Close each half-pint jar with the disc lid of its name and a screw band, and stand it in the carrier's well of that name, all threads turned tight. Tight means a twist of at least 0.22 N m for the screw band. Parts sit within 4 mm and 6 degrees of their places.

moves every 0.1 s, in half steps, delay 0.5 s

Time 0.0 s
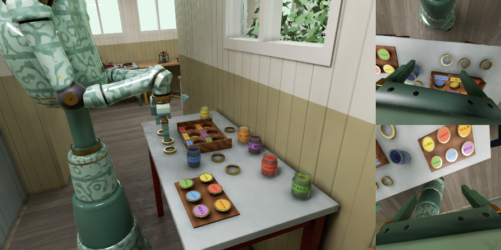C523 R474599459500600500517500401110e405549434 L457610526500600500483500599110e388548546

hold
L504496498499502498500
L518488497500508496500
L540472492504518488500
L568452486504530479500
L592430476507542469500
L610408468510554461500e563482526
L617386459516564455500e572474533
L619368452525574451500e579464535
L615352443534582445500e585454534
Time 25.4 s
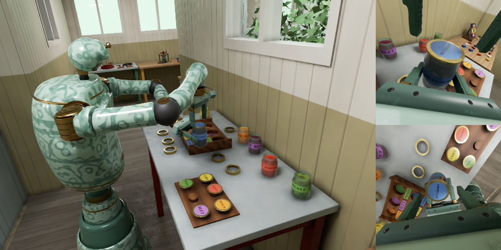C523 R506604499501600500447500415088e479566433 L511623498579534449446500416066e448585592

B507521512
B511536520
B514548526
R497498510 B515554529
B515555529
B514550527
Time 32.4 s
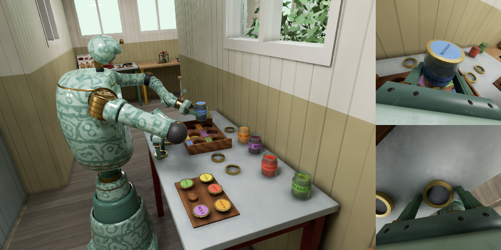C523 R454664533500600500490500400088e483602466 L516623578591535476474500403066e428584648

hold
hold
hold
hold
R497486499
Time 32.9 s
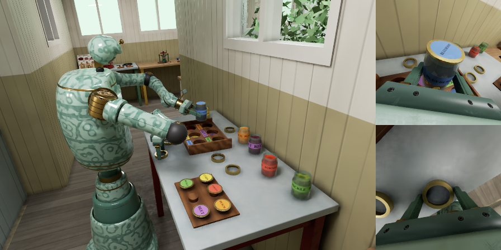C523 R454665533500600500490500400070e483602466 L516623578591535476474500403066e428584648

R498466501
R501438502502498499500
R503414503504494498500
R508398503504492498500e517444504
R514394507502492499500e517440504
R524394512502490499500e515436505
R534396514504490498500e510432503
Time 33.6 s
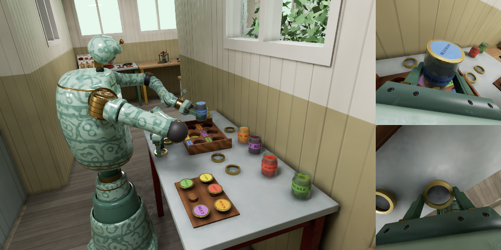C523 R454660533500600500490500400070e484600467 L516623578591535476474500403066e428584648

R544402519504490498500e506434500
R555408525503490497500e505436502 L497496499
R568416529503492497500 L496498491
R576426532504492498500 L495498483499504498500
R583438535506492498500 L490496465499508498500
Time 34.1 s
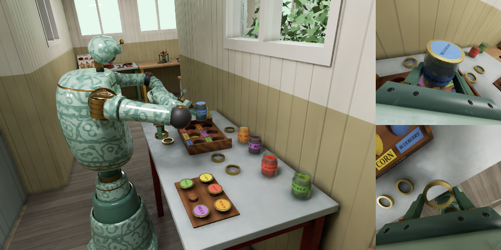C523 R458633535502600503498503400070e488585467 L516624578591535476474500403066e428584648

R590448537506492498500 L486496450500512500500
R592454536505492496500 L484496435498514501500
R593456538505490496500 L482496430497514499500
R589464537505490496500e499480535 L483496438499514498500
R583474533503492497500 L486496450500512500500
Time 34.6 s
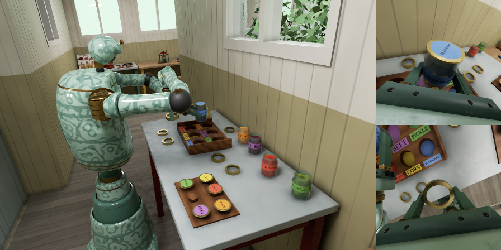C523 R475612542503600506507506400070e489569468 L515624575590534474473500404066e429584648

R563494526503494497500 L491498467500508500500
R542512518503496497500 L494498481
R518522508 L496498491
R505522502
R498514501 L497496497
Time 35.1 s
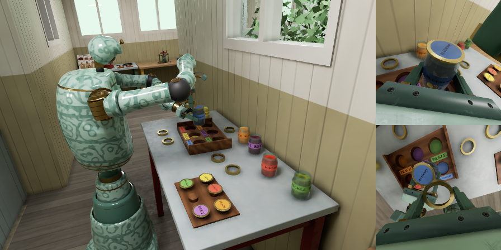C523 R499600552504599510515509402070e489560474 L512623559587534463461500408066e434586642

R497508499
hold
hold
hold
R497504499499500498500
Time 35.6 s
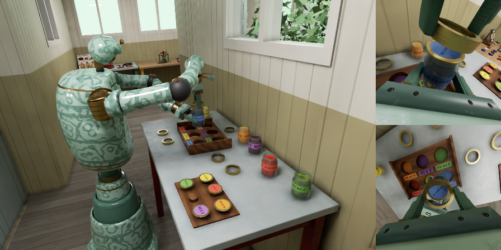C523 R507604555505599511518510402070e489561478 L511623555586534461459500409066e436586640

R495508498498500496500
R495510498
R496508500
R499506503
R500502506
R502500506498500501500
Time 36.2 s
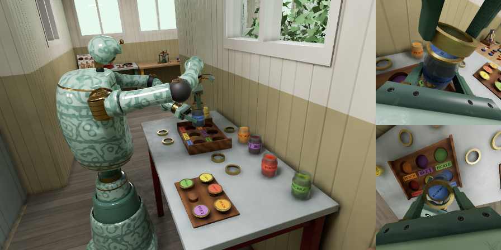C523 R507605555505599511518510402070e489562478 L511623555586534461459500409066e436586640

R500500504494500502500
R498504501489500505500
R497506499485500506500
R497508499490498506500
R497508499496502506500
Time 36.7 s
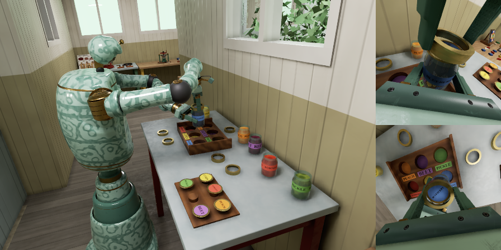C523 R507607556506599511518509402070e489562478 L511623555586534461459500409066e436586640

R498506496498516505500
R499502498499534503500
R497502499500566500500
R498500501500596500500e503524501
R497500499501610502500
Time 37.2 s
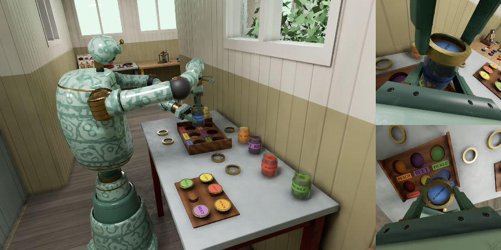C523 R507608556502600502518502402070e489560484 L511623555586534461459500409066e436586640

R499502498501614502500
R497502499500612500500
R497502499500612500500
R498502501500614500500e501528508
R497502499499614503500
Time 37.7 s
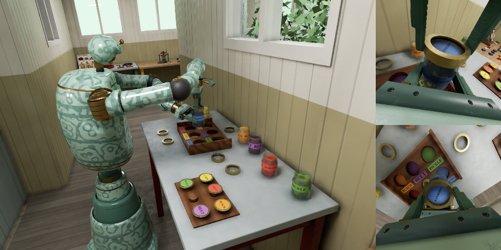C523 R507609556500600501473501404070e489563485 L511623555586534461459500409066e436586640

R497502499499612503500
R497502499501612502500e501508502
R498502501501612502500
R498500501501612502500e500500500
R498502501501614502500
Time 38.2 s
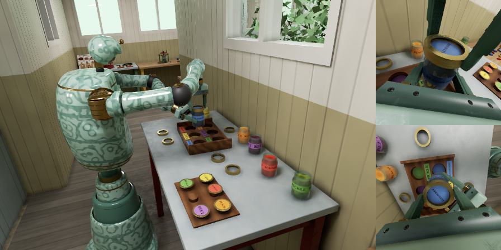C523 R507609556501600501403501474070e489569485 L511623555586534461459499409066e436586640

R497500499501612502500e501502502 L497494499498502496500
R497502499501612502500e500500496
R500500500501612502500
R500502500501614502500e500502500
R500502500501612502500e500502500
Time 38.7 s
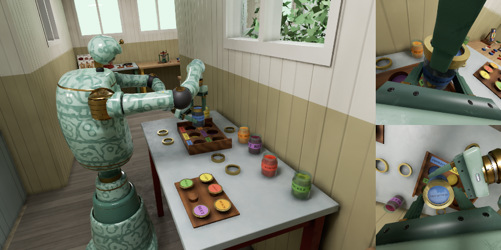C523 R507610556501600501428500570070e489571486 L511624555585535462459500409066e436585640

R497500499500612500500e500500496
R497502499500614500500e500500496
R500502500500612500500
R500502500501614502500e500504500
R499502498501612502500e501502502
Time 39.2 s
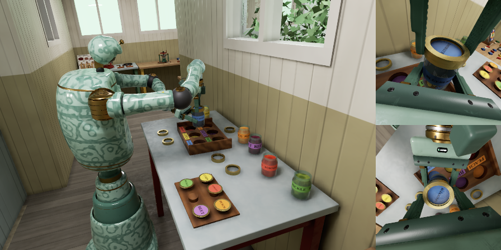C523 R507610556500600500523500597070e489571486 L511624555585535461458500409066e436585640

R499502498499608503500
R497502499499590503500e500502500 L498496501
R497502499499566503500
R497500499501536502500
R497500499501514502500
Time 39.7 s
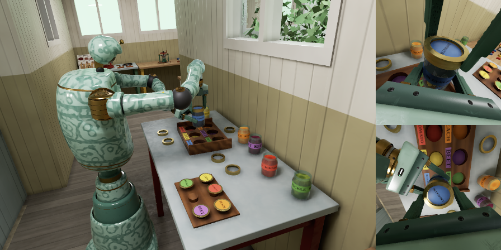C523 R507610556500600501595499530070e489572486 L511624555585535461458500409066e436586640

hold
hold
R497500499501498502512
hold
hold
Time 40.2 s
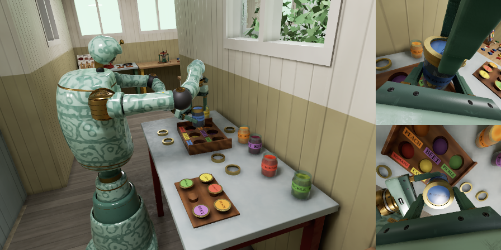C523 R507610556501600501592500462070e489572486 L511624555585535461458500409066e436585640

R498498501500500500500
R498498501500496500500
R497498499500476500500
R499498498500452500500
R500498500499426498500
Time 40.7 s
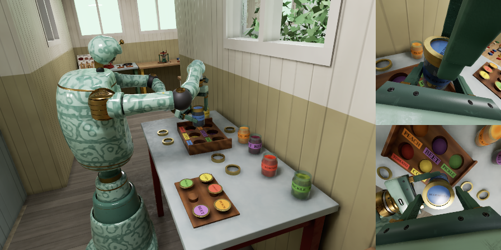C523 R507610556500600501592500461082e489573486 L511623555586534461458500409066e436586640

R498498501499406498500
R497498499499396498500
R497498499499394498500
R500498500502394499500
R500498500502394499500
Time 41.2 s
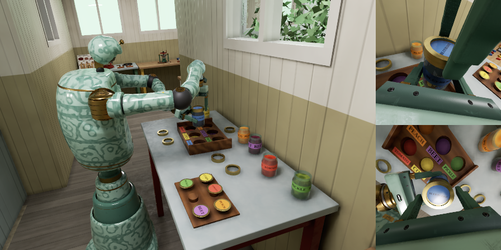C523 R507610556500600501597501477082e489571486 L511623555585534461458500409066e436586640

R499498498501394497500
R497498499499394498500
R498498501499394498500
R498498501499396498500
R498498501501396497500
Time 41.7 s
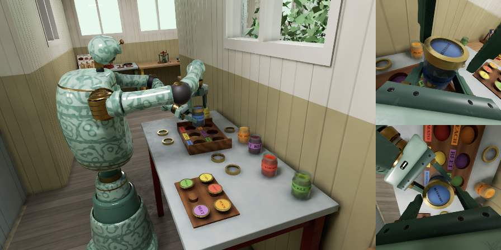C523 R507610556500600500577500564082e489566485 L511623555585534461458500409066e436586640

R499498498501394497500
R499498498500394500500
R498498501500394500500
R498498501501394497500
R498498501501394497500
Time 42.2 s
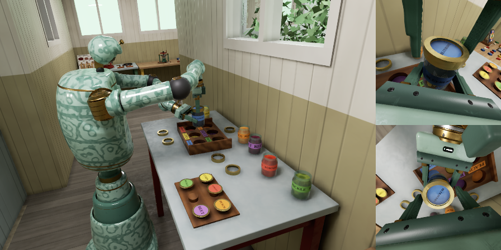C523 R507611556501600500491500600082e489560485 L511623555585534461458500409066e436586640

R499498498499394498500e498492501
R498498501499394498500
R498500501499394498500
R497498499499394498500
R497498499502394499500
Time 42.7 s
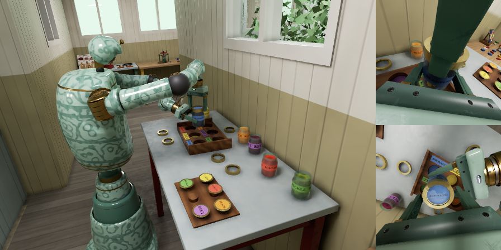C523 R507610556501600501413500549082e488556484 L511623555585534461458500409066e436586640

R499498498502394499500
R500498500499394498500
R498498501499398498500
R498498501499414498500
R497498499499436498500
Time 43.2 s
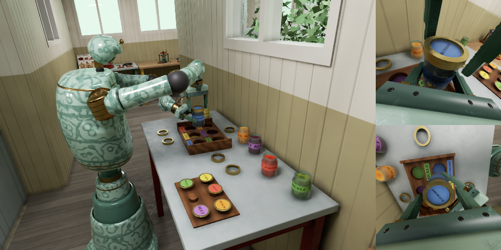C523 R507611556501600501410502456082e487553484 L511623555585534461458500409066e436586640

R497498499500464500500
hold
hold
R498500501500502500482
hold
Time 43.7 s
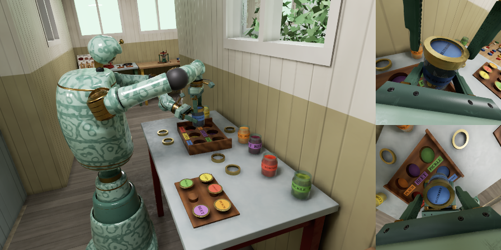C523 R507610556500600502480502402082e487551485 L511623555585534461458500409066e436586640

hold
hold
R498498501500504500500
R498498501500522500492
R498498501502546499500
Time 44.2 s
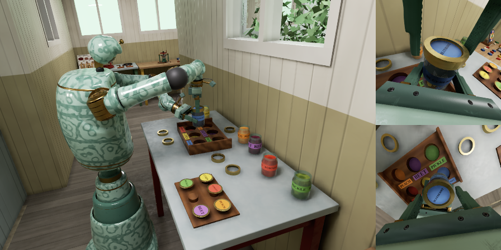C523 R507610556500600502496502400077e486551485 L511623555585534461458500409066e436586640

R497500499500574500500
R499500498501592502500e504512494
R500500500501600502500
R500500500501602502500
R497500499501602502500
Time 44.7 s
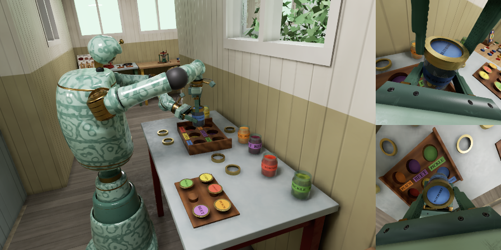C523 R507610556500600501485501401070e486551485 L511623555585534461458499409066e436586640

R497500499501602502500
R497498499499600503500e504518505
R498500501500602504500
R498500501502602504500
R497498499502602504500
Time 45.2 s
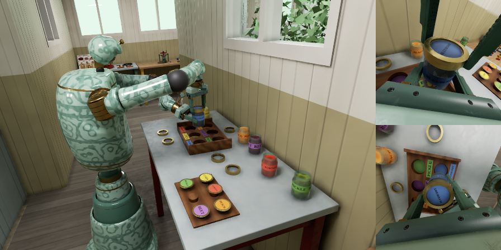C523 R507611556501600502415502447070e487553484 L511623555585534460458499409066e436586640

R497498499502602504500
R498500501502600504500
R498500501502586504500
R498500501503570501500
R498498501503552501500
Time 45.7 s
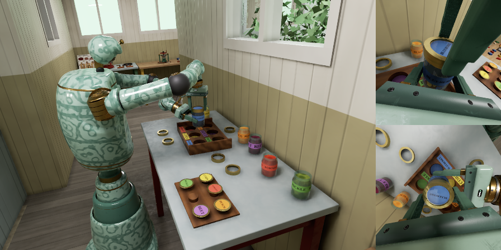C523 R507611556502600501407502536070e488557484 L511623555585535461458499409066e436585640

R498498501503534501500
R498500501503522501500
R498500501503518501500
R497500499501514502500
R497500499500510500500
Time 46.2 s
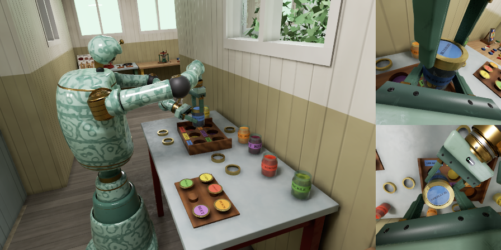C523 R507611556502600500458501591070e488559485 L511624555585535461458500409066e436585640

R498500501500508500500
hold
hold
R497500499
R497500499500502500490 L498498501500498500534
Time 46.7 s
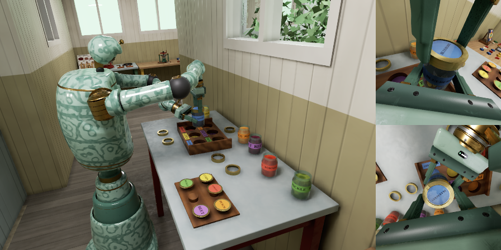C523 R507611556501600500473500596070e488560484 L511623555585534459457500410066e435586640

hold
hold
hold
R500494500
R510494494 L488500503
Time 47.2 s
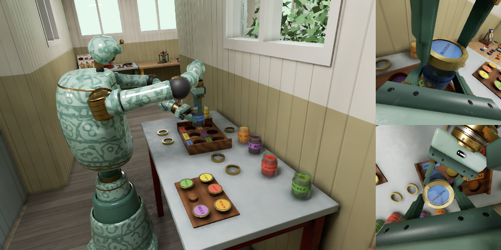C523 R507611556501600500475500597070e489560485 L511623555585534460457500410067e436586640

R523494488 L477498512
R530490483502498499500 L467498526500496500500
R528484484 L467500541500494500500
R513476488500494500500 L489500563500488500500
R493472492500490500500 L513498581500482500500
R472494490500486500500 L527498593500478500500e471486529
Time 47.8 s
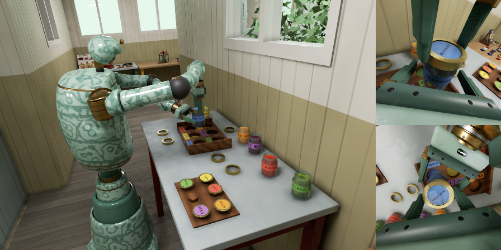C523 R508611555501600500476500597070e489560484 L510623555585534460458500409100e435586640

R459524484498484501500 L531498597502476499500
R464552485498484501500 L531500597502476499500
R474562489499486503500 L531500597500476500500
R487550495499492503500 L527500588500478500500
R495530498500496500500 L522498571500482500500
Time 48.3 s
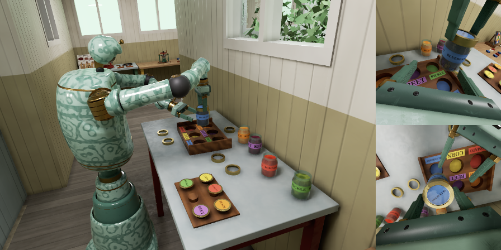C523 R513608552501600501471499596070e488558482 L506623569588534468466499406100e427586649

R497512499 L513498547500488500500
L507498527502492499500
L503500514
L500500506
hold
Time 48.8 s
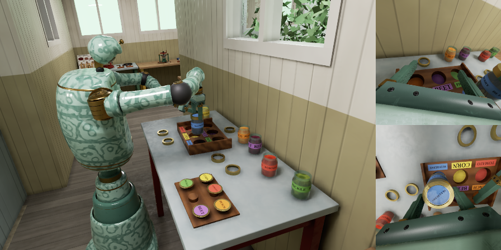C523 R505620549500600500460500592070e489564478 L514623594593534487486500401100e420584655

hold
hold
hold
R503512501
R506530504
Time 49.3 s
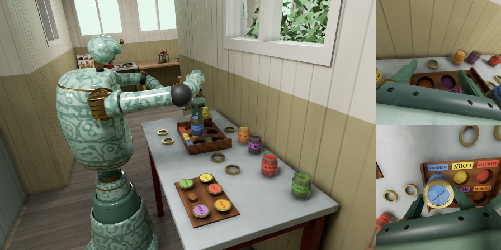C523 R505622549500600500459500591070e490566477 L517623602594534493493500400100e419584656

R508546503
R507550501501500497500
R503552501
R500550500
R500538500
R497526499
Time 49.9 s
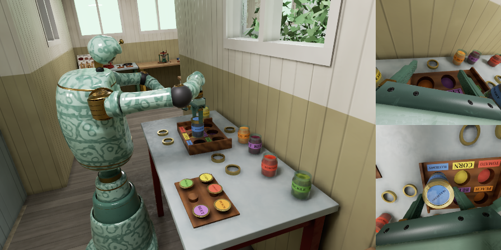C523 R506625550500600500459500591070e490568478 L517623602594534493493500400100e419584656

R497512499
R497504499
R500498500
hold
hold
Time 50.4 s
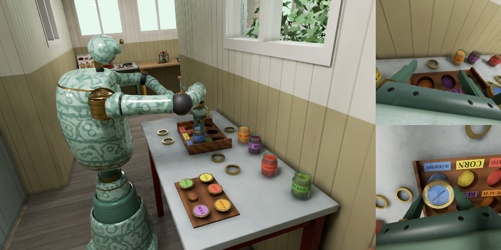C523 R507639550501600501459499591070e490576479 L517623602594534493493500400100e419584656

R500500500500500500514 L501502513500498500500
R500498500 L503504529500494500500
R498488501 L506510556498488501500
R497472499500498500494 L509514581500484500500
R497460493500494500500 L509518598500480500500
R500456483500490500500 L510520604500480500500
